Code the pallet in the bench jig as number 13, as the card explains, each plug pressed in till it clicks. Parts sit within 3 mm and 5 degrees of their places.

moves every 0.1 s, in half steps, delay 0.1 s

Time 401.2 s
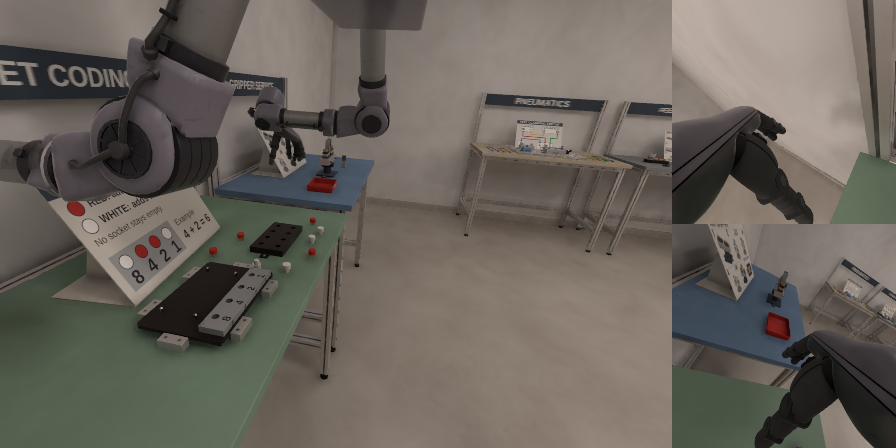C523 R453555534488599506549500587096t515488623i526605624m505606625r484606622l460602603e524511483 L348555317484599499566511574096t515512623i526395624m505394625r484394622l460398603e454512336

hold
B497498500
B490494500
B480488500
B469482500
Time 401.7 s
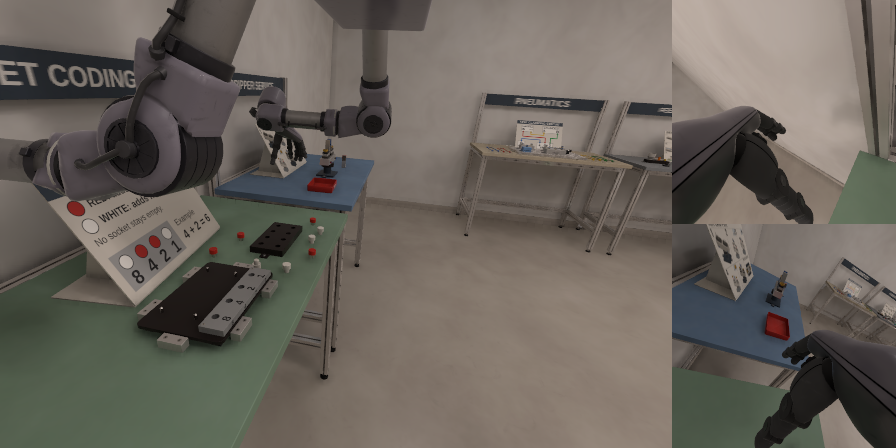C523 R455555535488599506549501587096t515488623i526605624m505606625r484606622l460602603e526511483 L350555318484599499566511574096t515512623i526395624m505394625r484394622l460398603e456512336

B459477500
B452473500
B447469499
B443467499
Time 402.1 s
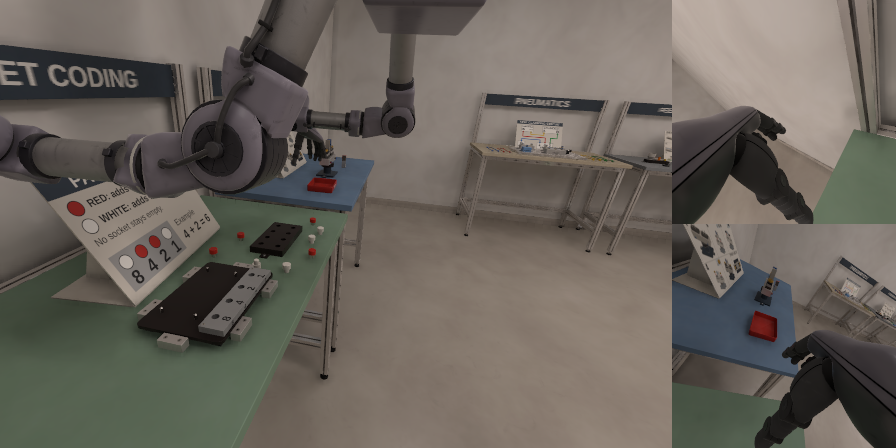C523 R475555541489599506549500587096t515488623i526605624m505606625r484606622l460602603e543511489 L370555324484599499566511574096t515512623i526395624m505394625r484394622l460398603e473512342

B442467500
B443467500
B445468500
B448470499
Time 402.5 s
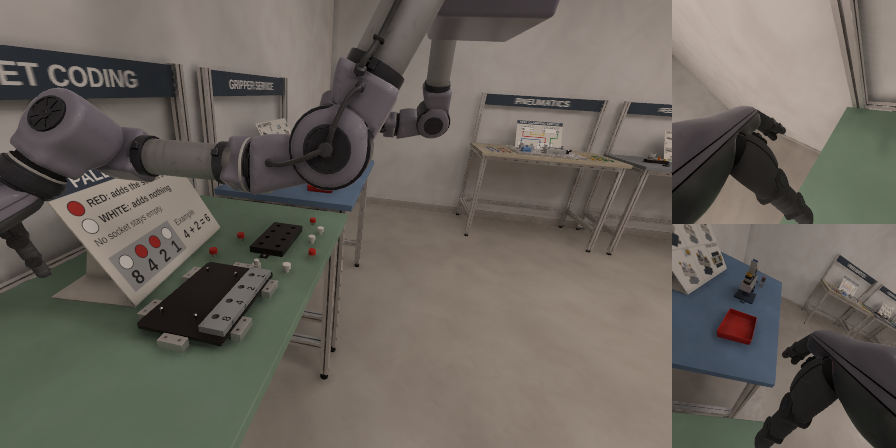C523 R502555550488599506549501587096t515488623i526605624m505606625r484606622l460602603e569511498 L397555334484599499566511574096t515512623i526395624m505394625r484394622l460398603e500512351

B454474500
B461478500
B471483500
B481489500
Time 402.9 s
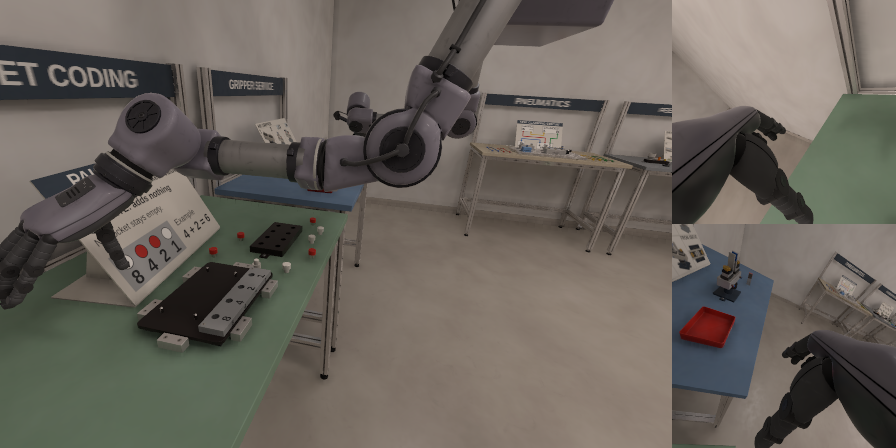C523 R522555557489599506549500587096t515488623i526605624m505606625r484606622l460602603e591511505 L417556341484599499566511574096t515512623i526395624m505394625r484394622l460398603e521512358

B491495500
B498499496
B501500487
B501500476
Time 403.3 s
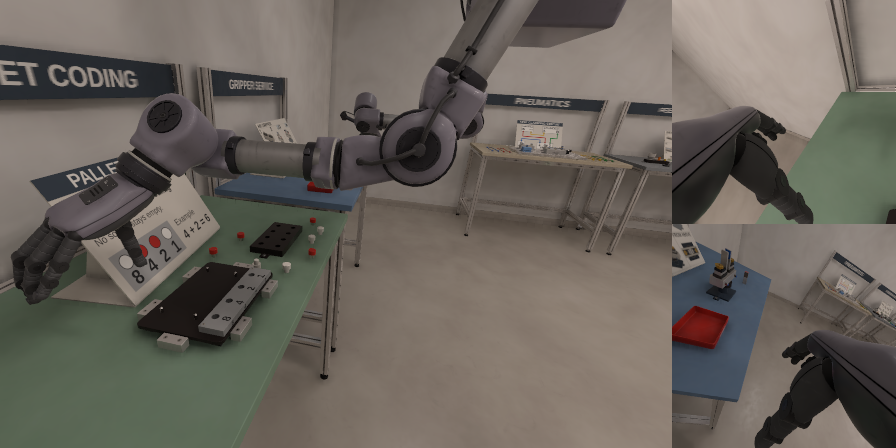C523 R527555559488599506550501587096t515488623i526605624m505606625r484606622l460602603e597511507 L420555343484599499567511574096t515512623i526395624m505394625r484394622l460398603e527512360

B500500465
B499500455
B499500446
B500500438
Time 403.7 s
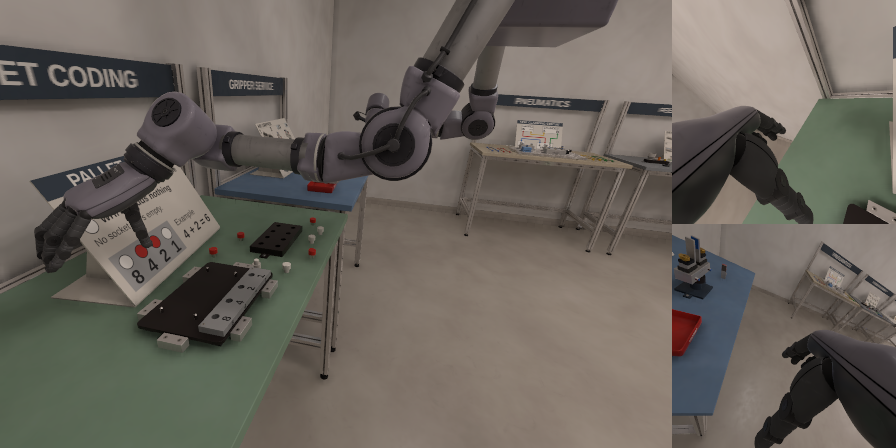C523 R543555564489599507559501581096t515488623i526605624m505606625r484606622l460602603e606511505 L413555361484599501574511566096t515512623i526395624m505394625r484394622l460398603e522512366

B500500431
B500499425
B500499420
B500500418
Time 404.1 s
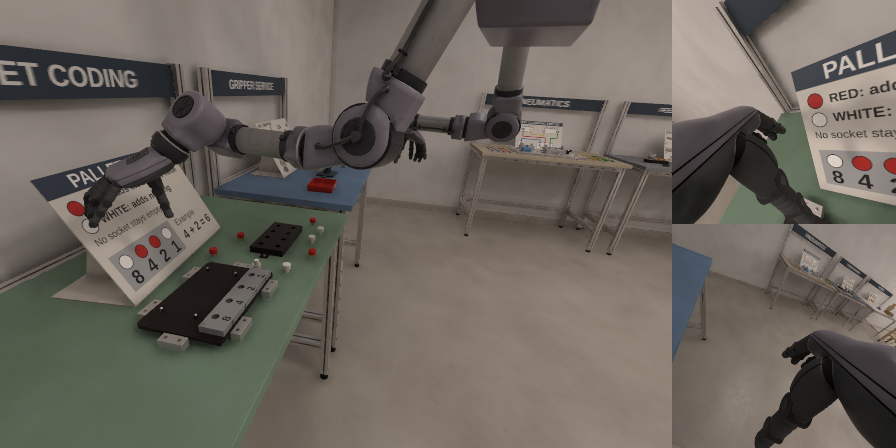C523 R574555569491599509574501567096t515488623i526605624m505606625r484606622l460602603e622511499 L405555397485599504586511549096t515512623i526395624m505394625r484394622l460398603e513512379

B500500417
B500500419
B500500419
B500500423
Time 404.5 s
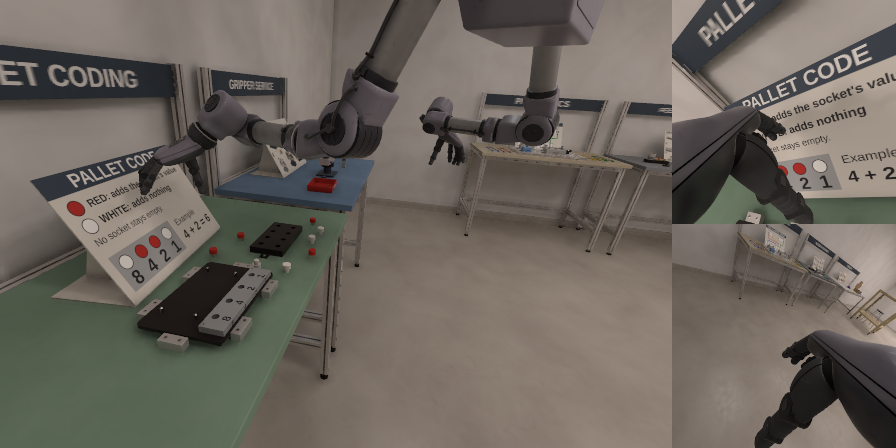C523 R615555566493599511589501545096t515488623i526605624m505606625r484606622l460602603e645511484 L406555445486599508596511524096t515512623i526395624m505394625r484394622l460398603e505512401

B500500428
B500500436
B500500443
B500500451
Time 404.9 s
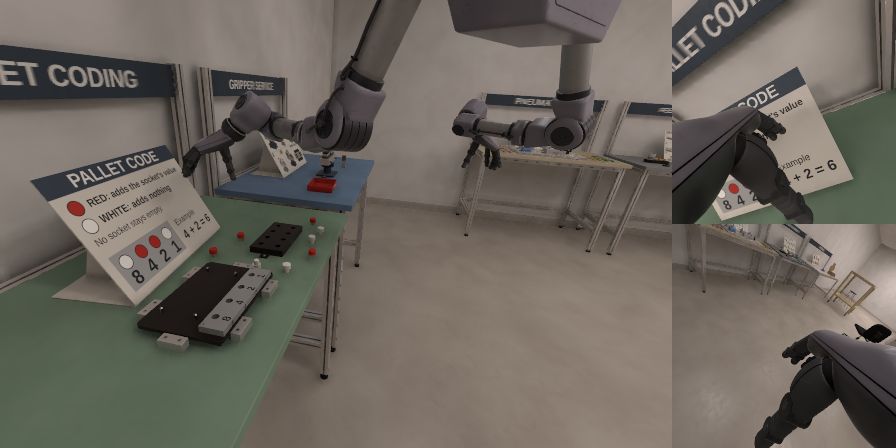C523 R640555558495599512596501528096t515488623i526605624m505606625r484606622l460602603e655511473 L414555476488599510599511507096t515512623i526395624m505394625r484394622l460398603e503512413

B500500461
B500500470
B500500482
B500500493
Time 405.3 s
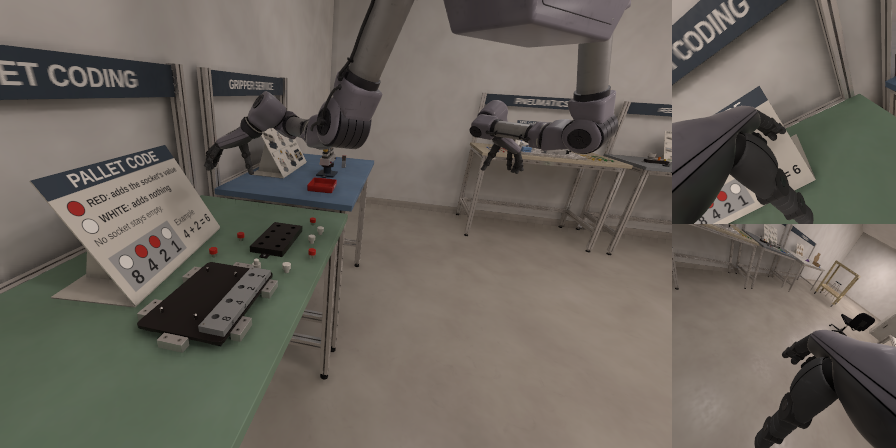C523 R655555550497599513598501518096t515488623i526605624m505606625r484606622l460602603e661511463 L421555493489599512599511496096t515512623i526395624m505394625r484394622l460398603e503512423

hold
hold
hold
hold
Lm500501500
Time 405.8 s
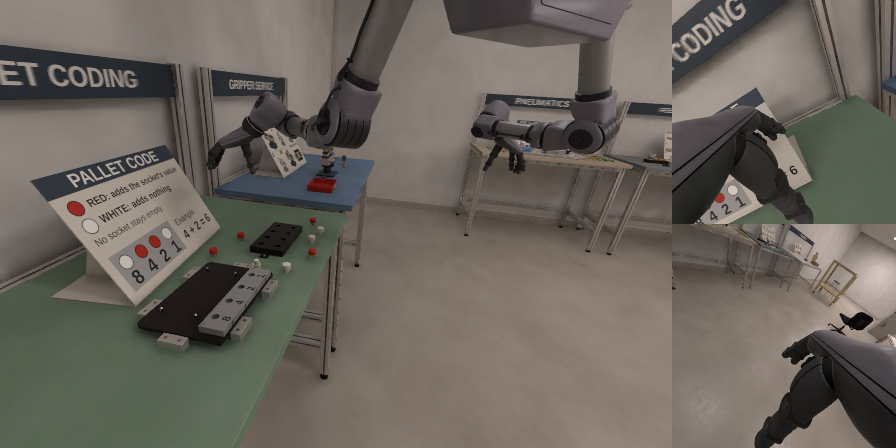C523 R656555550497599513598500517096t515488623i526605624m505606625r484606622l460602603e661511463 L422555494489599512599511496096t515512623i526395624m505394625r484394622l460398603e503512423

Lm500515500r501508501l500501501
Lm500547485r503538496l504520506
Lm500556465r505563470l511551498
Li500501500m500544453r504555450l512562471
Lm500519463r502530453l508543452
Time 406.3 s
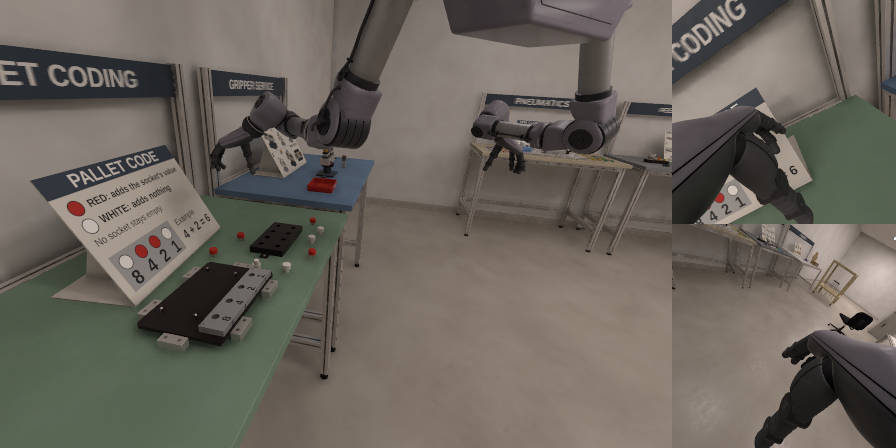C523 R656555550497599513599500517096t515488623i526605624m505606625r484606622l460602603e661511463 L422555494489599512599511496081t515512623i526395624m505437612r487432617l465420609e503512423

Lr500506471l503516461
Lm500501494r500500490
Lr500499495l500500495
L500502498502504498500t500497501i499506501m500500499l500499496
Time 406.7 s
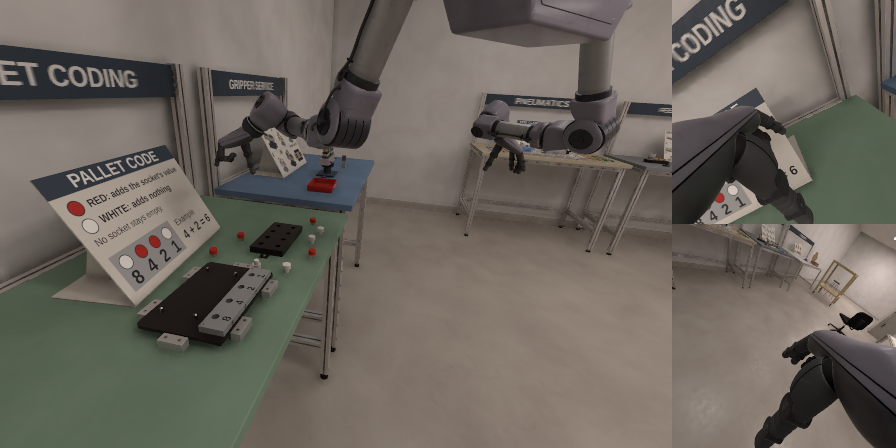C523 R656555550497599513599500517096t515488623i526605624m505606625r484606622l460602603e661511463 L422555494489599512599511496071t515512623i526396624m505456575r489461568l473463563e503512423

L502504494506514496500t500495501l500499497
L502508490512522493500
L501510488514528491500t500496501
L501510486516532491500
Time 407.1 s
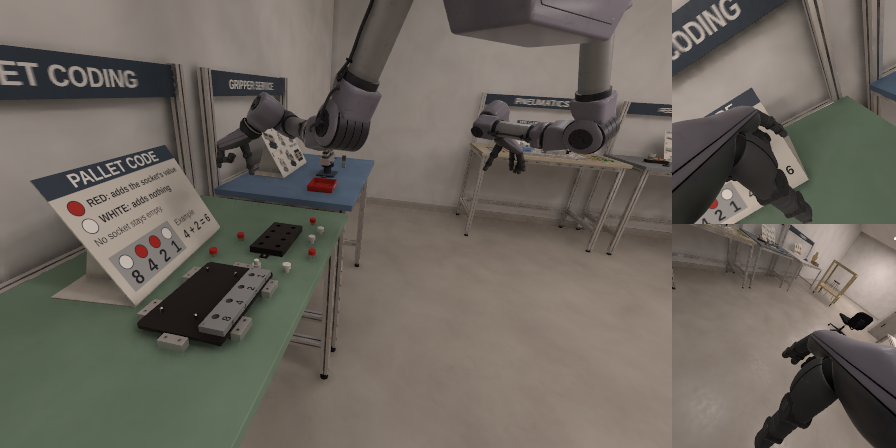C523 R656555550497599513599501517096t515488623i526605624m505606625r484606622l460602603e661511463 L422557493494598518599508485064t515507624i525401625m505456574r489460566l473462559e501513416

L501510486516532491500
L503514484516532491500t500499500
L503512486516532493500
L503514486518532493500
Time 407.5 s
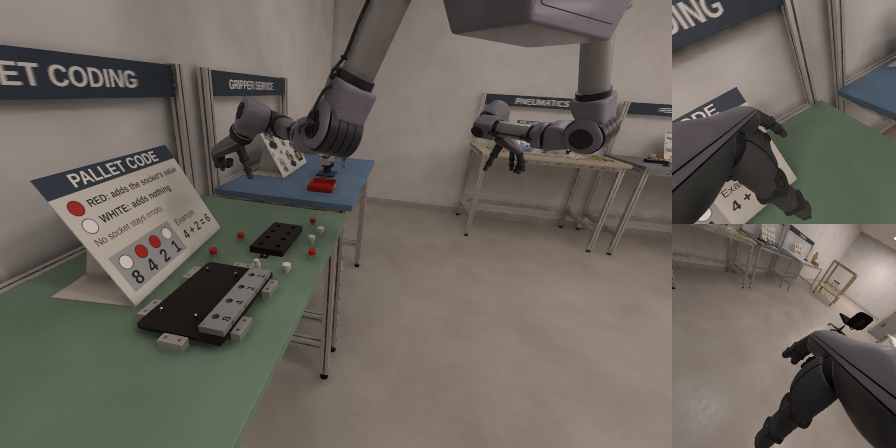C523 R656555550497599513598501517096t515488623i526605624m505606625r484606622l460602603e661511463 L423559491504596528594506466062t515506625i525402625m505456574r489460566l473462559e498513407

L503514484522530493500
L503518480524528493500
L505518480526524491500
L505520480530520491500
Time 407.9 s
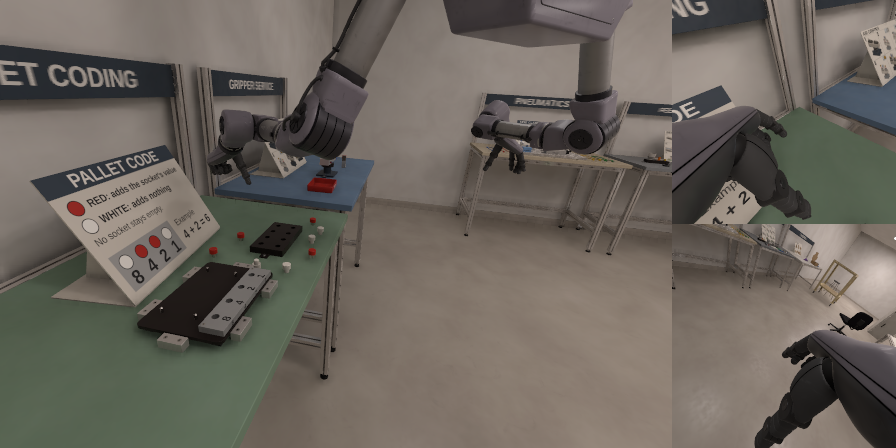C523 R656555550497599513598501517096t515488623i526605624m505606625r484606622l460602603e661511463 L425562488517590540583509445062t515506624i525402625m505456574r489460566l473462559e491510394

L505522476534512493500
L507522474536502492500
L509524474536492492500
L511524473532482495500
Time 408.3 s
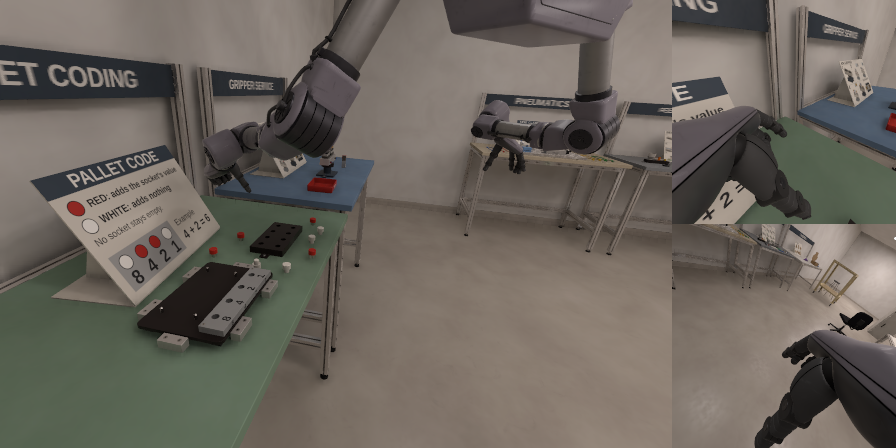C523 R656555550497599513598501517096t515488623i526605624m505606625r484606622l460602603e661511463 L426565484525579557580517442062t515506624i525402625m505456574r489460566l473462559e488508387

L513526473526476499500
L515528473522470501500
L515526477518468503500
L515524477514468505500
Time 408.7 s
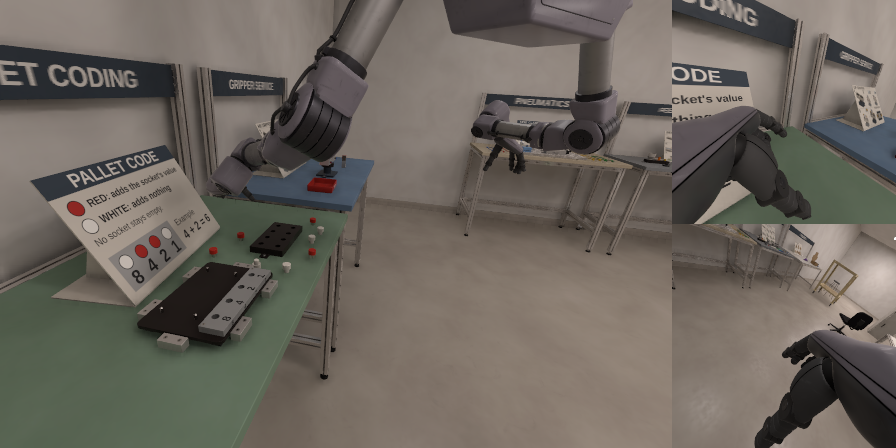C523 R656555550497599513599501517096t515488623i526605624m505606625r484606622l460602603e661511463 L428570480515565574588526460062t515506624i525402625m505456574r489460566l473462559e492509381

L515522479514466505500
L515524479514464501500
L513522481512466499500
L511518483512466495500
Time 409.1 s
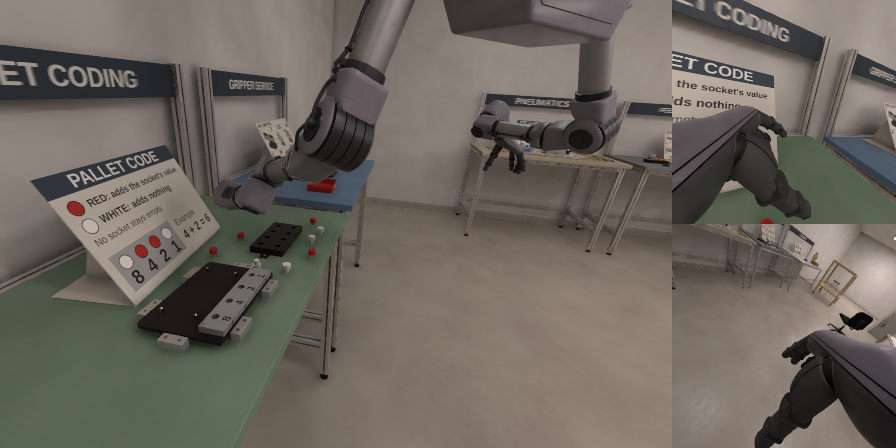C523 R656555550497599513599500517096t515488623i526605624m505606625r484606622l460602603e661511463 L430574475494557582594531486062t515506624i525402625m505456574r489460566l473462559e502512380

L511516485510466492500
L509514488508466490500
L507514488505468486500
L509514488501468482500
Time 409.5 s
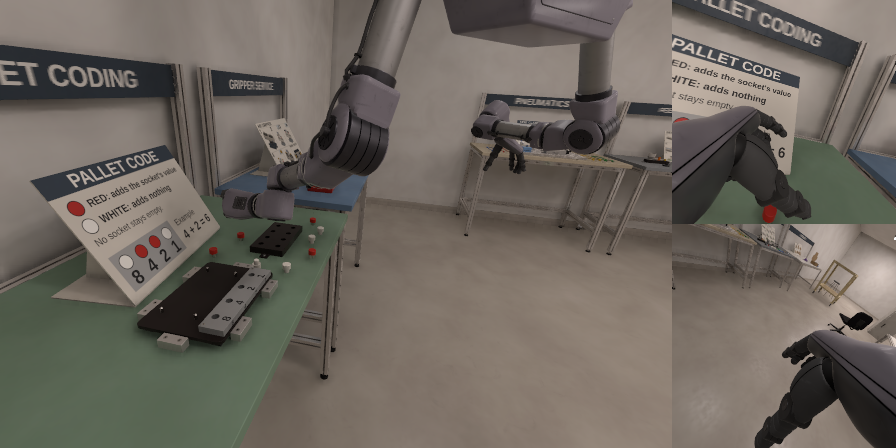C523 R656555550497599513599500517096t515488623i526605624m505606625r484606622l460602603e661511463 L432578472475552582596526512062t515506624i525402625m505456574r489460566l473462559e507514381

L509514488497470480500
L508512490495472478500
L506512490493476474500
L504510490491480472500
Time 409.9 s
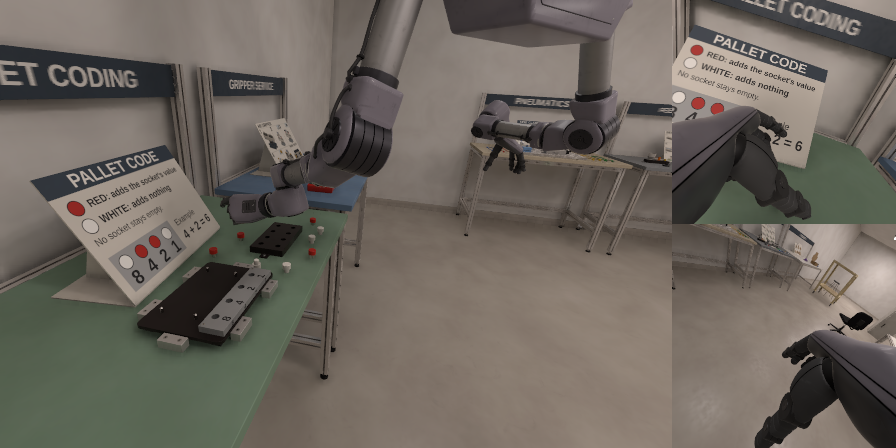C523 R656555550497599513599500517096t515488623i526605624m505606625r484606622l460602603e661511463 L433581469465557575593513533062t515506624i525402625m505456574r489460566l473462559e508515381

L503512488487482471500
L506510490487488471500
L504508492487492475500
L502506494491496480500
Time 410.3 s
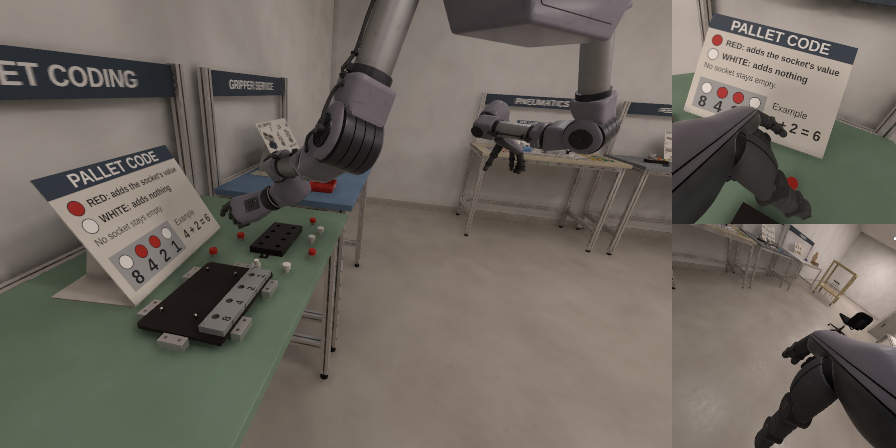C523 R656555550497599513599500517096t515488623i526605624m505606625r484606622l460602603e661511463 L435584466469569565589498545062t515506624i525402625m505456574r489460566l473462559e504513381

hold
hold
hold
L494518508t500497500i500504500
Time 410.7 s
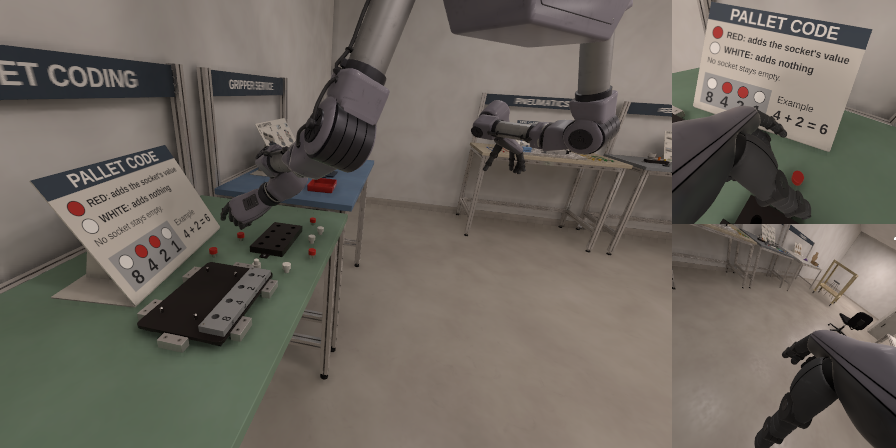C523 R656555550497599513599500517096t515488623i526605624m505606625r484606622l460602603e661511463 L435585465473574562588492547062t515506624i525402625m505456574r489460566l473462559e501512380

L489538517t500493500i499508500
L487550523t500490500i499510500
L487552521498498500500t500489500i499511500
L489550517t500489500i499511500
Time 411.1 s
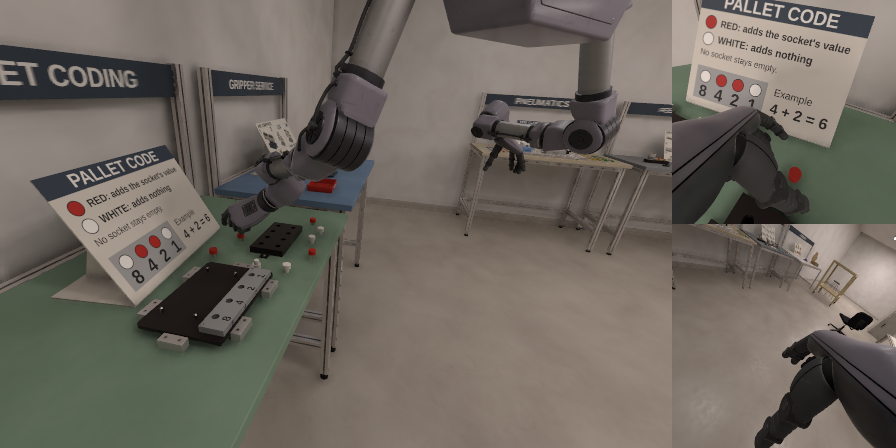C523 R656555550497599513599500517096t515488623i526605624m505606625r484606622l460602603e661511463 L433591468474574562588492547052t515499625i525409626m505456574r489460566l473462559e501514387

L491542514t500489500i499511500
L494534510t500490500i499511500
L496522506t500491500i499511500
L500510502t500492500i499511500
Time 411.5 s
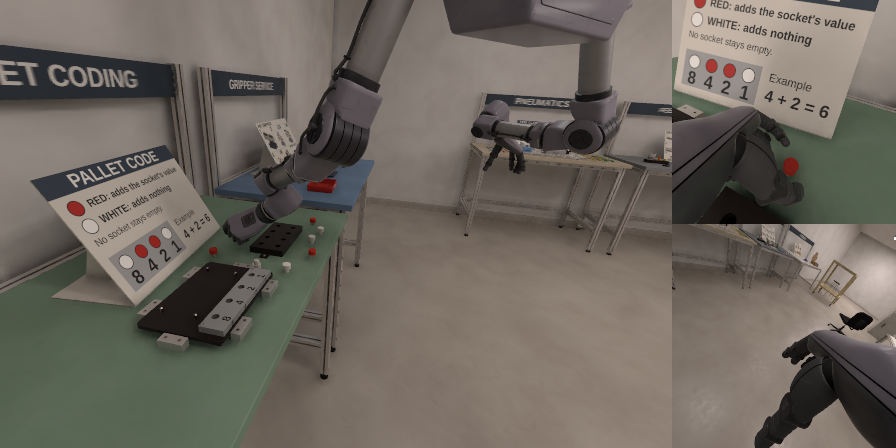C523 R656555550497599513599500517096t515488623i526605624m505606625r484606622l460602603e661511463 L431600471473574561588493547032t515486625i523422626m505456574r489460566l473462559e500514398

Lt500493500i499511500
Lt500491500i499511500
Lt500490500i500505500
Lt500489500i500505500
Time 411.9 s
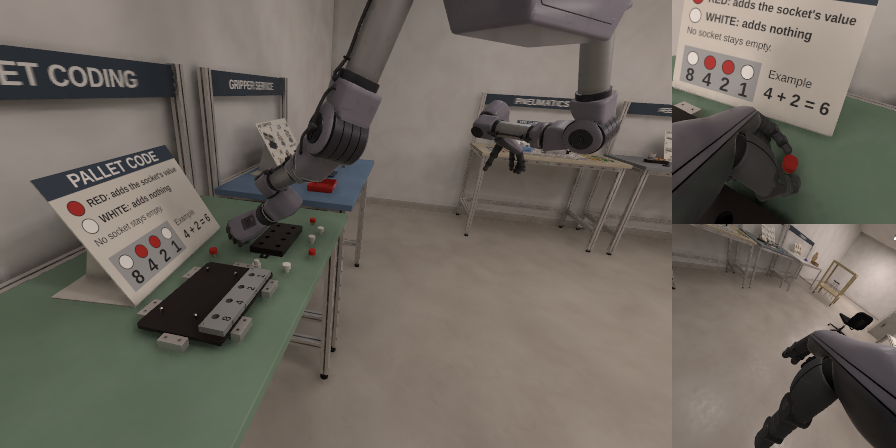C523 R656555550497599513599500517096t515488623i526605624m505606625r484606622l460602603e661511463 L431602471473574561588493548016t515477625i522436626m505456574r489460566l473462559e500514400

Lt500496499i500506499
Lt501491497i499514495m500500497r500500497l500500498
Lt501485494i498521491
Lt502481494m500500497r500500497l500500497
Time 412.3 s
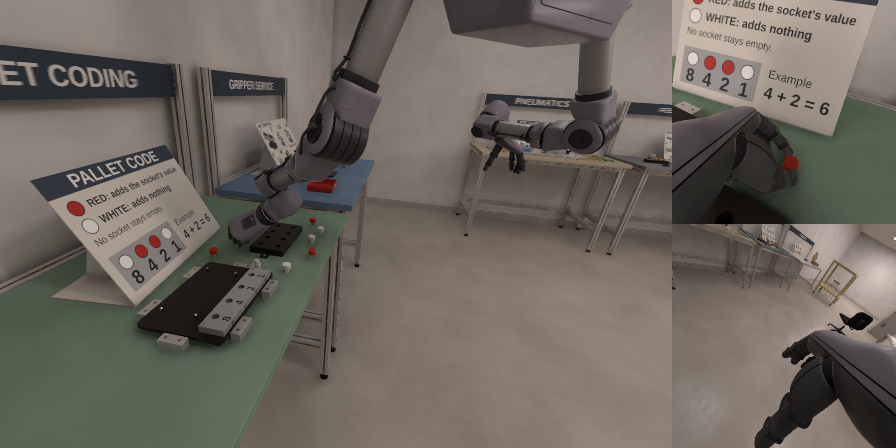C523 R656555550497599513599500517096t515488623i526605624m505606625r484606622l460602603e661511463 L431602471473574561588493548009t515472624i522441625m505456573r489460565l473462559e500514399

Lt503479493i498519492m500500497r500500497
Lm500500497r500500497l500500498
Lt505480494m500500497l500500498
L500498498m500500497r500500497l500500498
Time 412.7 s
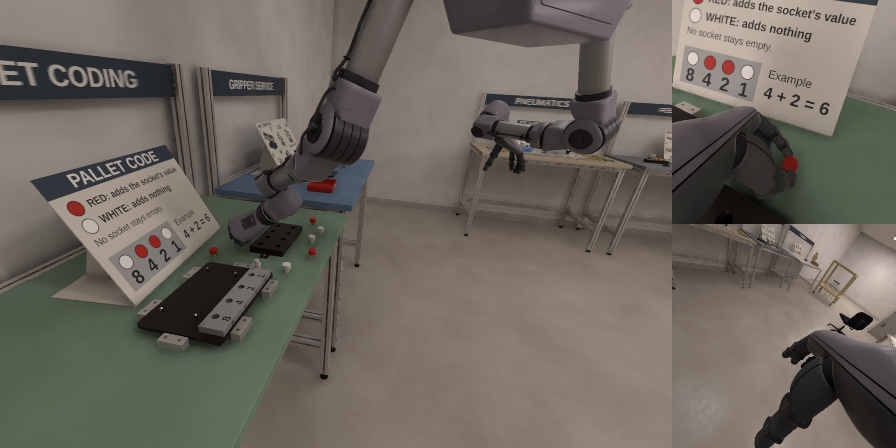C523 R656555550497599513599500517096t515488623i526605624m505606625r484606622l460602603e661511463 L431602471473574561588493548007t513471624i521441625m505456570r489460561l473462556e500514400

L502480494500496500500
L505460486500492500500m500500497r500499497l500499498
L516446463502486498500
L525444441502482498500t506481494m500500497r500499498l500499498
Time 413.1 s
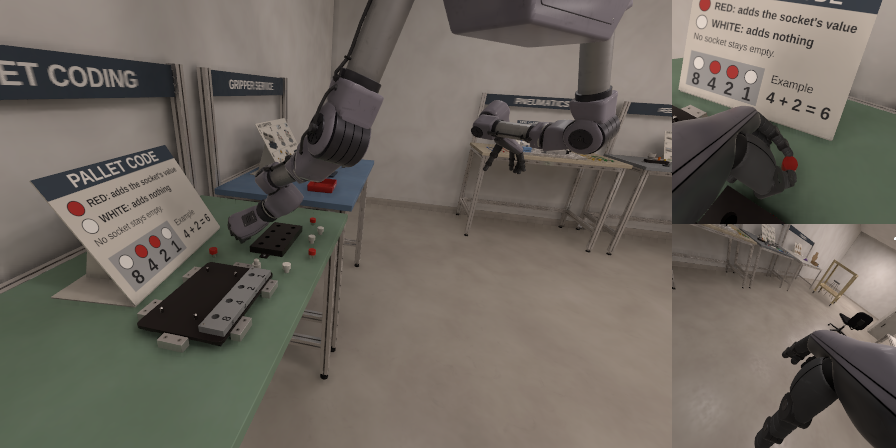C523 R656555550497599513599501517096t515488623i526605624m505606625r484606622l460602603e661511463 L432596469471574560586492551007t513471624i521441625m505456566r488459558l473462554e502514391

L533458422502480498500
L536470414502480498500
L538484406502478496500m500499499r500498499l500499499
L538492404502478496500
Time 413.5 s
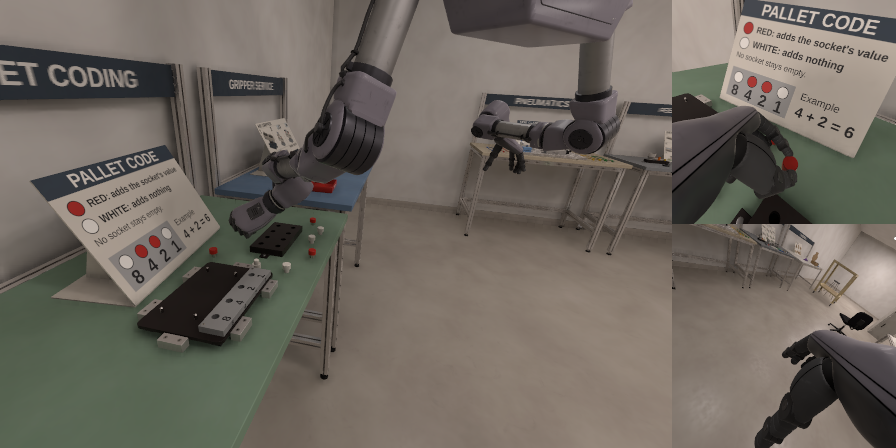C523 R656555550497599513598501517096t515488623i526605624m505606625r484606622l460602603e661511463 L438588455465575557578490561008t514471624i521441625m505456564r488459556l473461552e505513378

L538496408502480498500
L540498404500478498500
L540500404500478498500
L538504408502480498500
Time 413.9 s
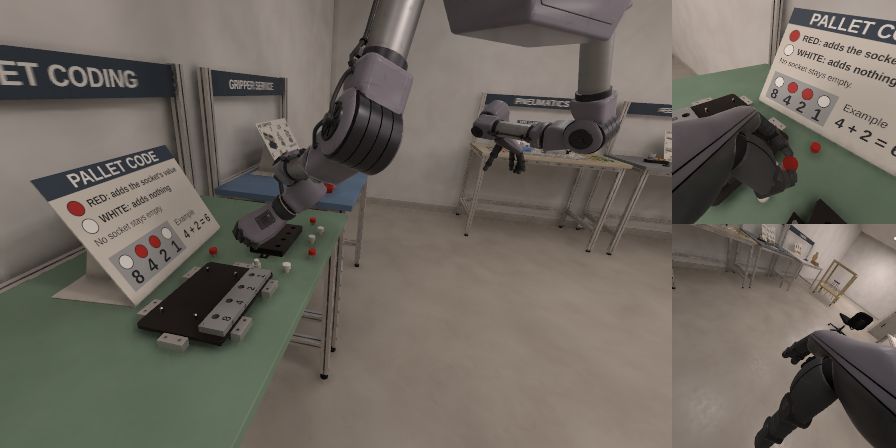C523 R656555550497599513598501517096t515488623i526605624m505606625r484606622l460602603e661511463 L446587435458575551568488573008t514471624i521441625m505455563r488457556l472460551e509508363

L538512410502480496500
L533520420500480496500
L524524443500484498500
L516526463500490500500
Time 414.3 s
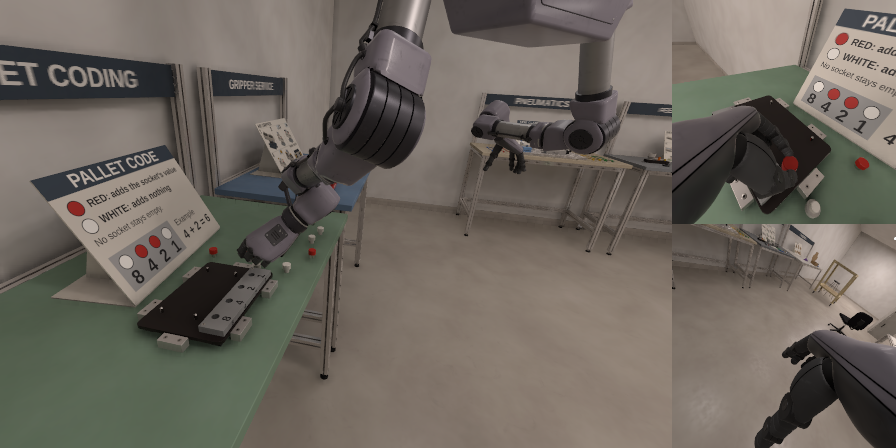C523 R656555550497599513599501517096t515488623i526605624m505606625r484606622l460602603e661511463 L453589416453576545556486582008t514471624i521441625m505455563r488457556l472460551e513503353

L507518482
L502506496500498500500
L500500500
hold
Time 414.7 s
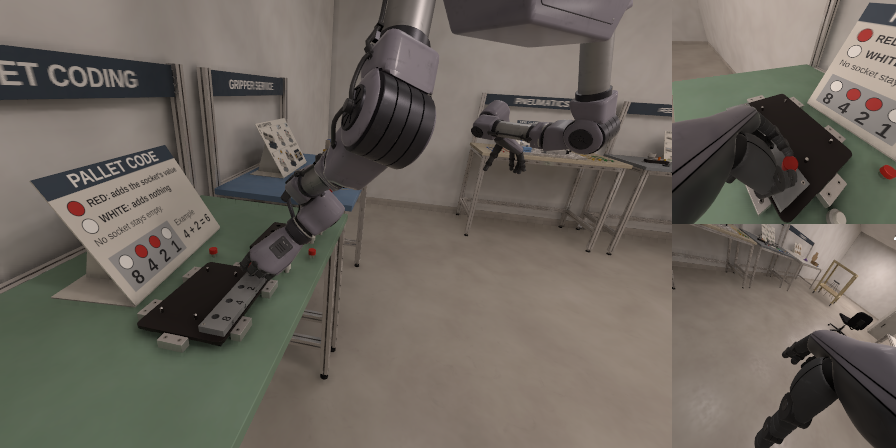C523 R656555550497599513599500517096t515488623i526605624m505606625r484606622l460602603e661511463 L455592411451576543552486584008t514471624i521441625m505455563r488457556l472460551e515504352

L500502500
L500504502
L500508502
L500510500t506481494i498520492
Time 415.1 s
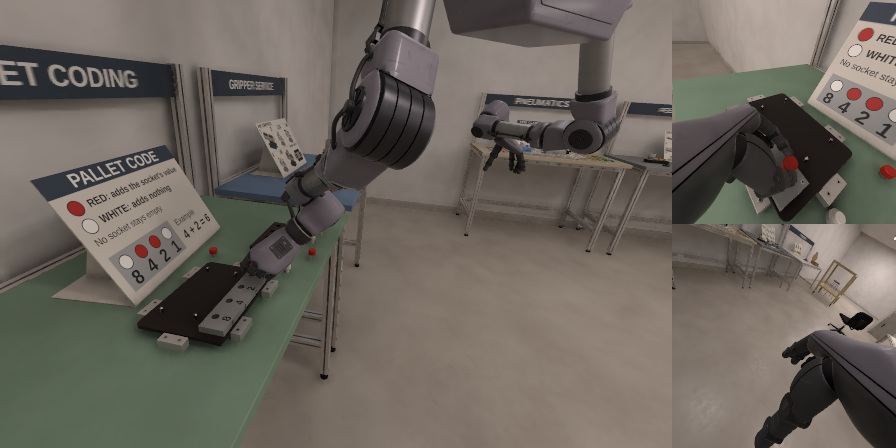C523 R656555550497599513599500517096t515488623i526605624m505606625r484606622l460602603e661511463 L455593411451576543552486584008t514471624i521441625m505455563r488457556l472460551e515504353

L500512500
L500512500
L500512500
L502512500
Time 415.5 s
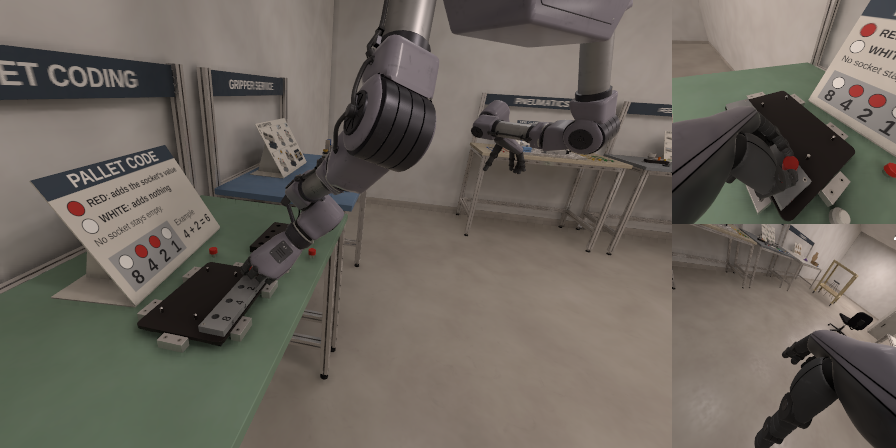C523 R656555550497599513599500517096t515488623i526605624m505606625r484606622l460602603e661511463 L455596411451576543552486584008t515471624i521441626m505455563r488457556l472460551e516505354

L502514500
L504514498
L504514498
Lt502480494
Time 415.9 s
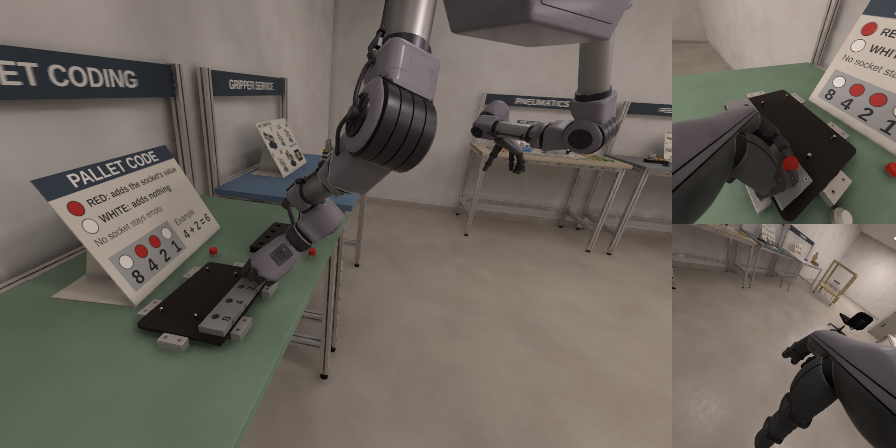C523 R655555550497599513598501517096t515488623i526605624m505606625r484606622l460602603e661511463 L455597411450575543552486584009t515473624i521442625m505455563r488457556l472460551e517505355

L506512500
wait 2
L502500500
L502498500
L500498500
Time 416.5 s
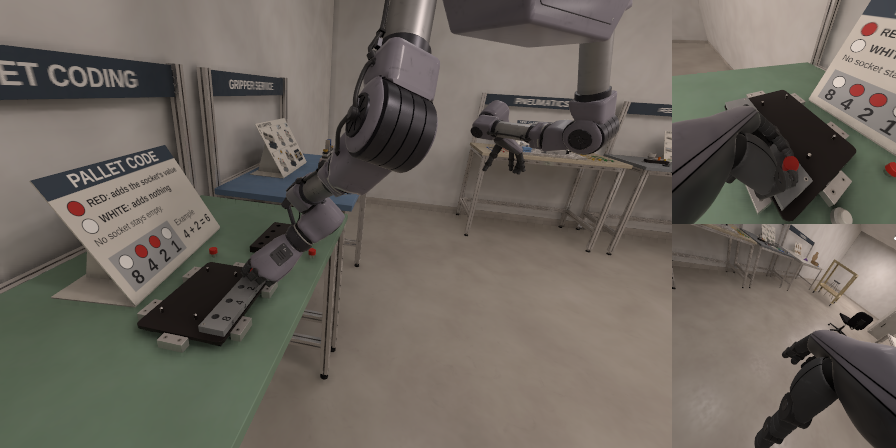C523 R655555550497599513599501517096t515488623i526605624m505606625r484606622l460602603e661511463 L455596411450575543552486584009t514472624i521442625m505455563r488457556l472460551e517505355

L500496500
hold
hold
Lt504485496i499515494
